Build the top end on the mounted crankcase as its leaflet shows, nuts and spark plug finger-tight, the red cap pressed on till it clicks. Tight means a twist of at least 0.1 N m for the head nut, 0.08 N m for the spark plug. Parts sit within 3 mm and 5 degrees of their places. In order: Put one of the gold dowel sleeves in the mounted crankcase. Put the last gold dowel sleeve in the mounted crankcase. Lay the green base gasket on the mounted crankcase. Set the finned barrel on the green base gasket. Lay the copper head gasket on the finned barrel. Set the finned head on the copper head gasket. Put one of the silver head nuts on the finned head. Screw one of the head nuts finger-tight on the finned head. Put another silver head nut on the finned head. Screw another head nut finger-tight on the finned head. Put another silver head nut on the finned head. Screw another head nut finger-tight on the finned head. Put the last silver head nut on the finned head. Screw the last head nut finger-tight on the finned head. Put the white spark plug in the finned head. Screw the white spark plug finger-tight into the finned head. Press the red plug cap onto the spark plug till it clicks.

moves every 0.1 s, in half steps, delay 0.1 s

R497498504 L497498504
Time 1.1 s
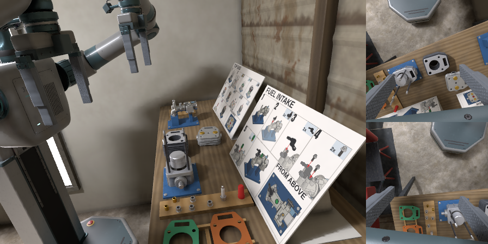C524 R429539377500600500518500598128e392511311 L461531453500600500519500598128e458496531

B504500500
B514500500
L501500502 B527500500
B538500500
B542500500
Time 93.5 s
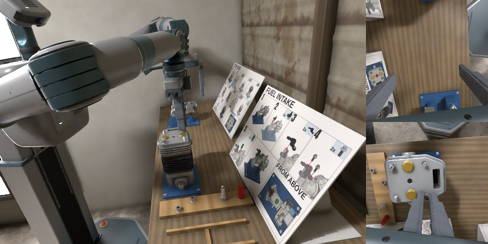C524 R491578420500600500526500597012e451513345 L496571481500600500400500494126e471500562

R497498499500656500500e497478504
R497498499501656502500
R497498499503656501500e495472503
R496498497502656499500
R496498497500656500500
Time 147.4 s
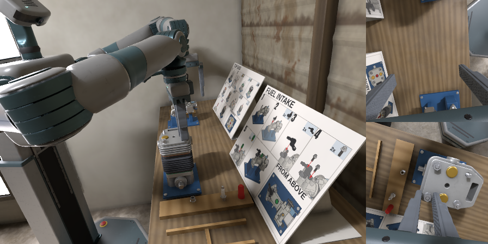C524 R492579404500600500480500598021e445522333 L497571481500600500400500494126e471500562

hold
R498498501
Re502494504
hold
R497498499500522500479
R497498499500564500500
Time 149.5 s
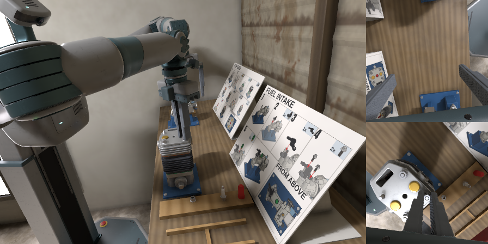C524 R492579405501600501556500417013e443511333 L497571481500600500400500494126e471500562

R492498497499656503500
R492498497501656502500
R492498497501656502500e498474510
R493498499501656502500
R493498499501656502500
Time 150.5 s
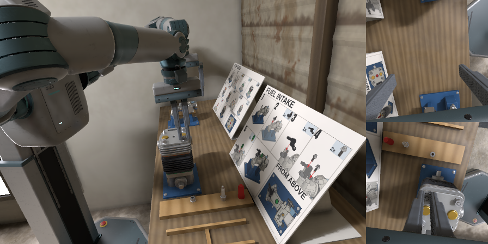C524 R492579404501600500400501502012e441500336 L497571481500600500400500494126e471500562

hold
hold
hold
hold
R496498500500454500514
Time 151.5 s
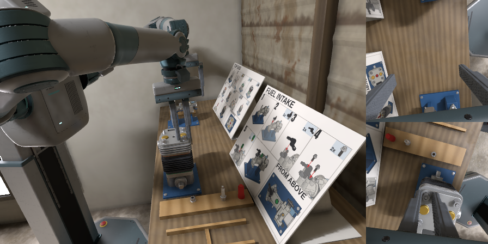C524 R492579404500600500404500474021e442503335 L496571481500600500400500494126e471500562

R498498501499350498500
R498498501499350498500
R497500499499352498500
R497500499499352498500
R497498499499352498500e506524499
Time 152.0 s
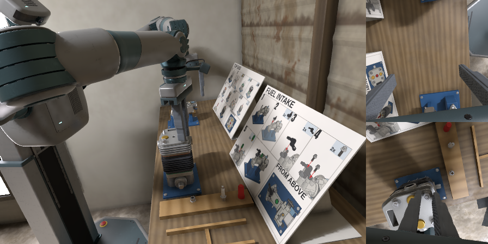C524 R492579404500600500475500403021e443508334 L496571481500600500400500494126e471499562

R497498499500350500500
R497498499498350501500
R497500499498350501500
R497498499499350498500e505518502
R497498499499350498500
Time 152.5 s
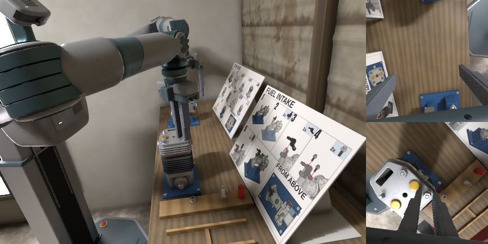C524 R492579404500600500571500430021e444513333 L496571481500600500400500494126e471500562

R497498499500352500500
R497498499500352500500
R497498499500352500500
R498498501500358500500
R498500501500396500500
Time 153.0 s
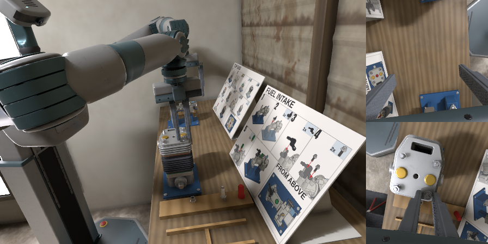C524 R492579404500600500597500526021e444516333 L497571481500600500400500494126e471500562

hold
R497498499
hold
hold
hold
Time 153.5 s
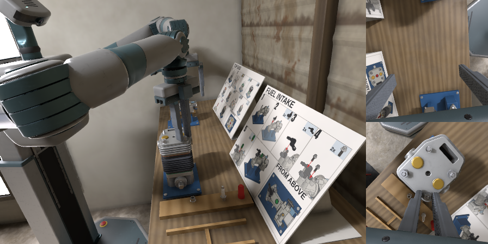C524 R492579404500600500575500566021e445519333 L497571481500600500400500494126e471500562

R497498499500544500479e498488501
R497498499500588500500
R495498498500624500500
R495498498500636500500
R495498498500640500500
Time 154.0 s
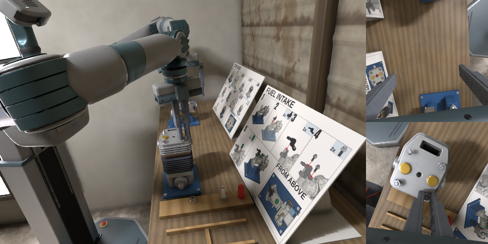C524 R492579404500600500597500526012e444516333 L497571481500600500400500494126e471500562

R495498498501642502500
R495498498501642502500e500484504
R495498498501642502500
R495498498501642502500
R495498498500642500500e498478505
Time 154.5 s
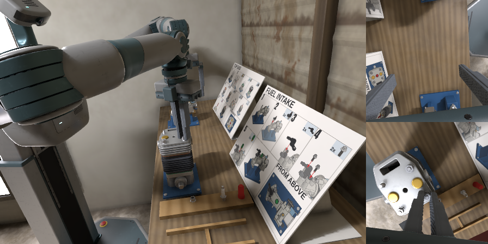C524 R492579404500600500575500434012e444513333 L497571481500600500400500494126e471500562

R496498497500642500500
R496498497501642502500
R496498497501642502500
R496498497501642502500e497474508
R496498497501642502500
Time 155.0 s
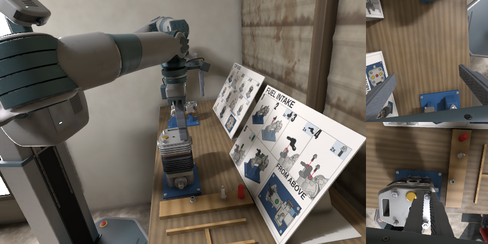C524 R492579404500600501486501401012e443509334 L497571481500600500400500494126e471500562

R496498497498642501500
R496498497498642501500
R496498497498636501500
R496498497500600500500
hold
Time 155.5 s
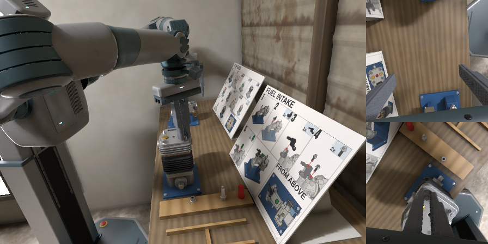C524 R492579404500600500411500455012e442504335 L497571481500600500400500494126e471500562

hold
hold
hold
hold
R495498498500548500500
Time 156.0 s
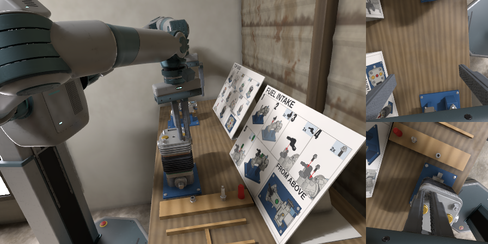C524 R492579404501600500405501470012e442503335 L497571481500600500400500494126e471500562

R495498498501592502500
R495498498501600502500e497478508
R495498498501578502500
R495498498498552501500
R495498498498540501500
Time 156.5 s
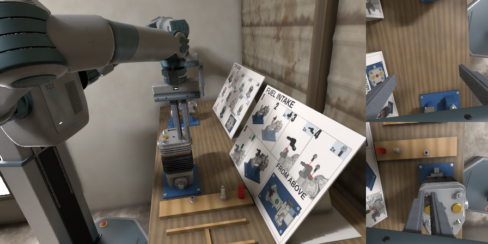C524 R492579404501600501402501518012e441500336 L497571481500600500400500494126e471500562

R495498498498538501500
R495500498501536502500e496464518
R492500502501536502500e488412547
R494500501501536502500e479368576
R494500501498534501500e478366588
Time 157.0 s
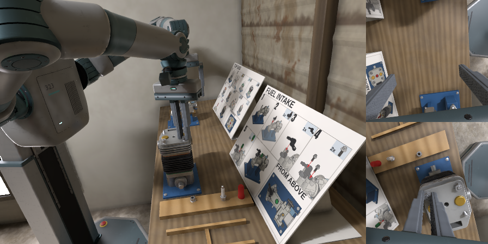C524 R492579404500600501409500541013e440494338 L497571481500600500400500494126e471500562

R495498498498526501500
Re494454541
hold
hold
hold
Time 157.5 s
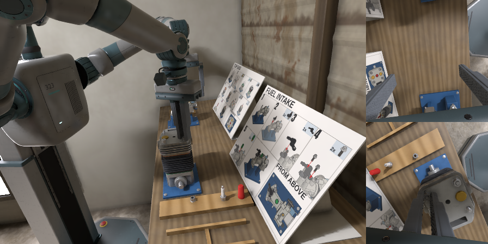C524 R492580404500600500415500553014e436476349 L497572481500600500400500494126e471500562

R495498498500502500514
R495498498500502500509
hold
R497498499
hold
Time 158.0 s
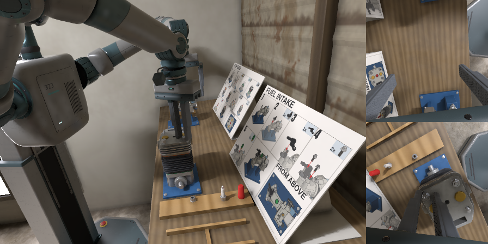C524 R492579404500600500416500554023e436475350 L496571481500600500400500494126e471499562

R497486499500490500500
R496464497500476500500
R499454480500444500500e491524462
R499456454500406500500e494578413
R499474428500376500500e500640378
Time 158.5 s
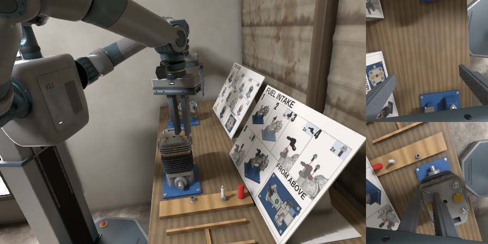C524 R492574403500600500407500538023e435475348 L496571481500600500400500494126e471500562

R502494411500362500500e504682372
R502514407499358498500e501680394
R502532416499358498500e499666420
R498546431499358498500e495640442
R498560452497358499500e497608463
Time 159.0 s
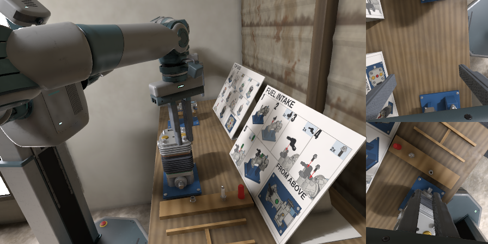C524 R493575387500600501416500446023e435505325 L497571481500600500400500494126e471500562

R497572468497356499500
R498580483497352499500
R499586494499350498500
R499590498499348498500
R498592501499348498500
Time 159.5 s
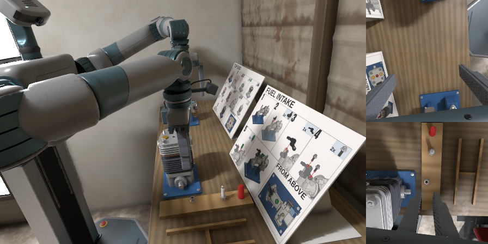C524 R493591382500600500503500400023e434523320 L497571481500600500400500494126e471500562

R498592501500352500500e505550502
R496590502500362500500
R498574501500390500500
R498554501500422500500
R497530499500456500500
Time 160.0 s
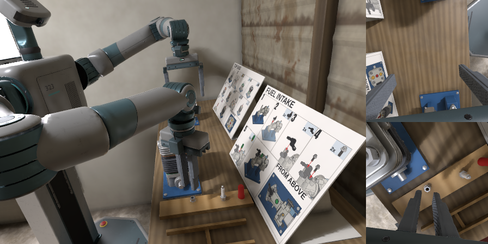C524 R493609382499600500583500444023e435534320 L497571481500600500400500494126e471500562

hold
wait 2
R498498501
hold
R499510503501502497500
R500528504501504497500
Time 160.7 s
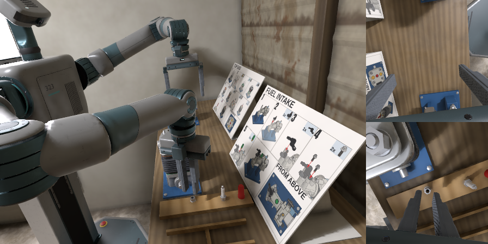C524 R493611382499600500590501455023e435536320 L497571481500600500400500494126e471500562

R500542504
R499544503500504500500
R500534500
R498520501
hold
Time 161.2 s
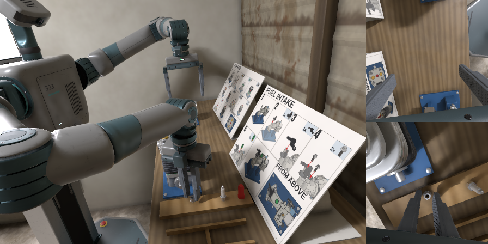C524 R493618382500600500588500453023e435540320 L497571481500600500400500494126e471500562

hold
hold
R497500499500500500478
hold
hold
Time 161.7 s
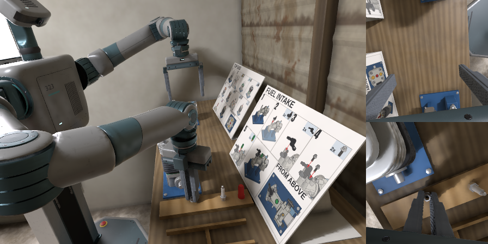C524 R493620382500600500588500453013e435541320 L496571481500600500400500494126e471500562

R498494501500498500500
R498474501500486500500
R500446500500466500500
R500406500499430498500
R498376501499394498500
R496362502500368500500e502430504
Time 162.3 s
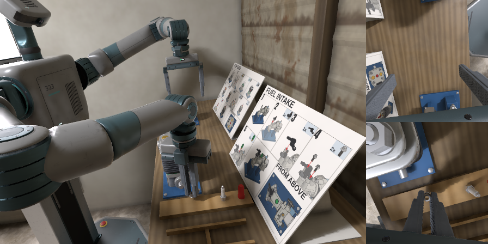C524 R493613382500600500595500468012e435537320 L497571481500600500400500494126e471500562

R495362503498356501500e505426509
R492368511498352501500
R487376523498352501500
R478390545498352501500
R468406564498350501500
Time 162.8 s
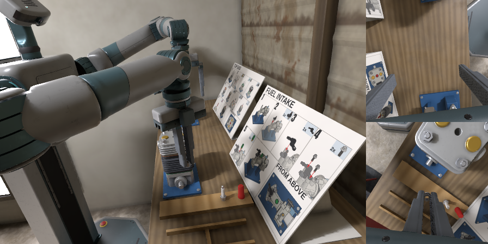C524 R492586384500600500580499560012e435523320 L497571481500600500400500494126e471500562

R457432587498350501500
R451454602500350500500e541484549
R444476614500352500500e547492557
R444486619500356500500e550496562
R444494614500370500500e551504564
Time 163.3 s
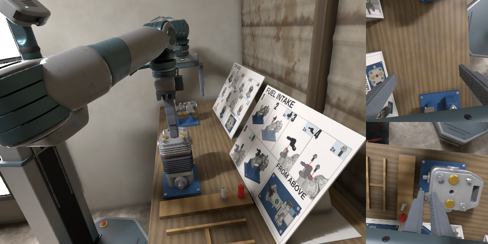C524 R484573400500600500488500599012e441518328 L496571481500600500400500494126e471500562

R450498600500390500500e545504560
R464510570500420500500
R476520541501450502500
R489520517501474502500
hold
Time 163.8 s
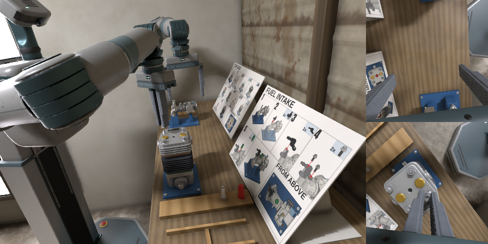C524 R476573419500600499425501566012e449518339 L497571481500600500400500494126e471500562

hold
hold
hold
R496502500501500497500
R496506500
R496512500
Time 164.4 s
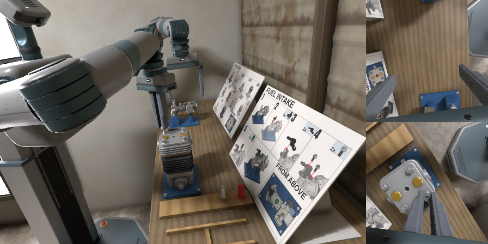C524 R475575419500600500422500562012e449520339 L497571481500600500400500494126e471500562

R496514500
R497514499
R497512499500508500500
R497510499501546502500
R496504500501590502500
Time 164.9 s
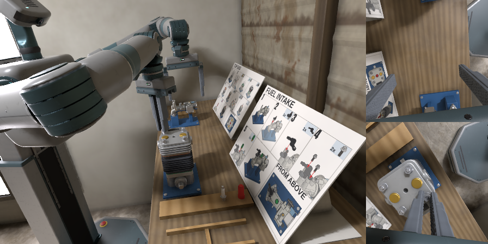C524 R475578419501600500422501563012e449521339 L497571481500600500400500494126e471500562

R496500500501626502500
R496500500501642502500e496482497
R496500500503650501500
R496500500503652501500
R497500499503654501500e495478498
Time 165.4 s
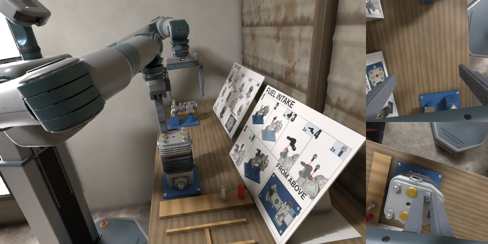C524 R475578419500600500490500599012e449519339 L497571481500600500400500494126e471500562

R497500499501656502500
R497500499501656502500
R497500499501656502500
R496500497503656501500e494476501
R495500498503656501500
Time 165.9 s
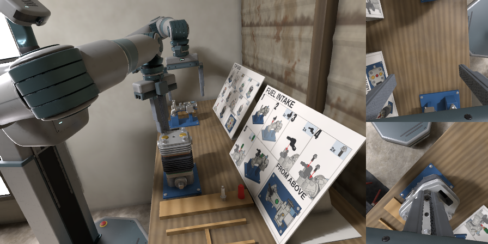C524 R475578419500600500583500556012e448514339 L497571481500600500400500494126e471500562

R495500498501656502500
R495500498501656502500e494474501
R495500498501656502500
R495500498501656502500
R495500498501656502500e494470505
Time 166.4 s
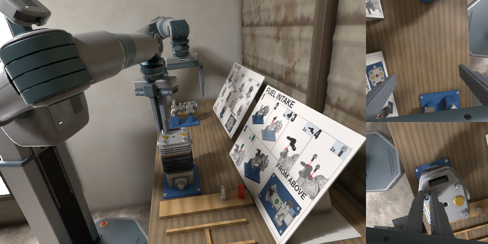C524 R475579419501600500588500452012e446508339 L497571481500600500400500494126e471500562

R495500498501654502500
R493500499501654502500
R493500499501656502500e494466510
R494500501501656502500
R494500501501656502500
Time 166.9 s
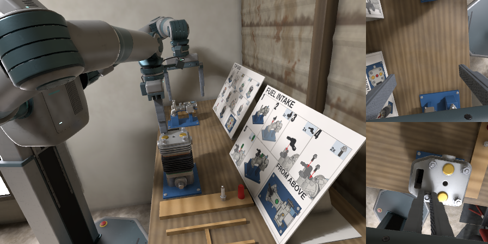C524 R475579419501600500498500400012e445502340 L497571481500600500400500494126e471500562

R494500501501656502500
R494500501503656501500e491464514
R494500501503656501500
R494498501503652501500
R494498501501616502500
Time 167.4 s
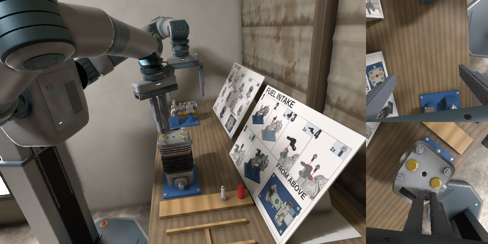C524 R475579419501600500410501456013e443494342 L497572481500600500400500494126e471500562

R495498503501568502500
hold
hold
hold
hold
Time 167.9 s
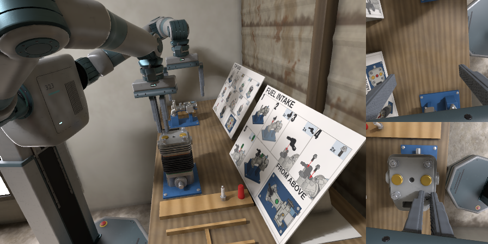C524 R475579419501600499400501506012e442490344 L497571481500600500400500494126e471500562

R495498503501452502514
R495498503501402502509e509528491
R497498499500362500500
R499500498500348500500
R499498498499346498500
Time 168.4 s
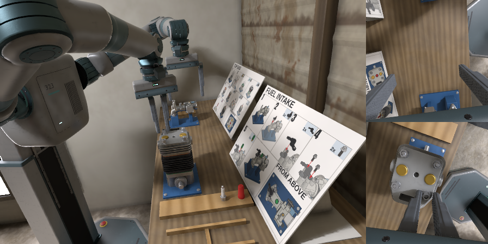C524 R475579420500600500406500466021e442493343 L496571481500600500400500494126e471500562

R497498499499346498500
R497498499499344498500e511538490
R497498499499344498500
R497500499499344498500
R498498501500344500500
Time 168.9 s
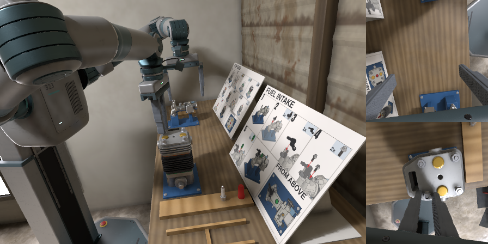C524 R475579419500600500486500401021e445501340 L497571481500600500400500494126e471500562

R497500499500344500500e509536495
R499498498499346498500
R497498499499346498500
R497498499499346498500
R497498499499344498500e508532498
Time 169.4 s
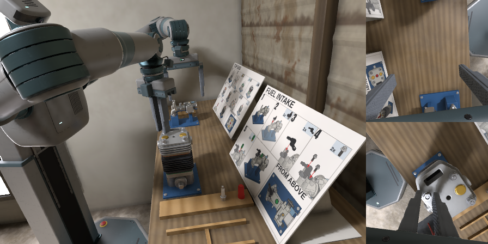C524 R475579419500600500581500441021e446508339 L497571481500600500400500494126e471500562

R497498499499344498500
R497500499497344499500
R497498499498344501500
R497500499498344501500e508528503
R498498501500344500500
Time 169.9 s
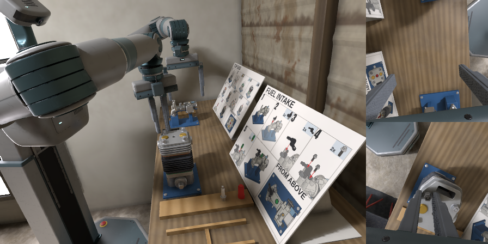C524 R475579419500600500589500545021e448514339 L497571481500600500400500494126e471500562

R497500499499344498500
R497498499499346498500e505522502
R497498499499348498500
R497498499499354498500
R497498499499392498500
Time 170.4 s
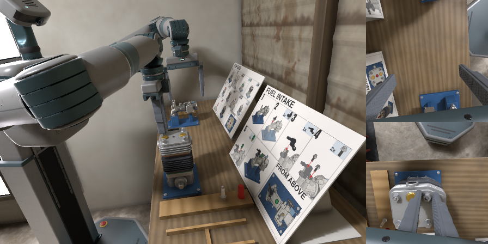C524 R475578419500600500502500600021e449518339 L497571481500600500400500494126e471500562

R497498499499438498500
hold
hold
hold
hold
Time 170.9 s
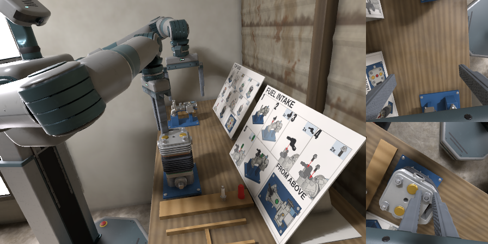C524 R475578419501600500456500590021e449521339 L497571481500600500400500494126e471500562

R499500498501546502479
R499500498501592502500e498486501
R498500501501632502500
R498500501500648500500
R497500499500654500500
